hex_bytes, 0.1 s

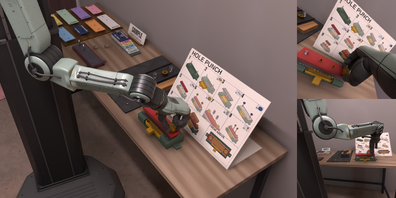R 83 848 841, 0 100 0, 90 0 43, 17, tips 13 36 147, 31 70 149, 7 74 149, -13 49 70. Base. Camera 921, 0 65 76, 100 0 0

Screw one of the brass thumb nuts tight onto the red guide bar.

8008008007F7807928FD6800800800800800800800800800800800800800800800
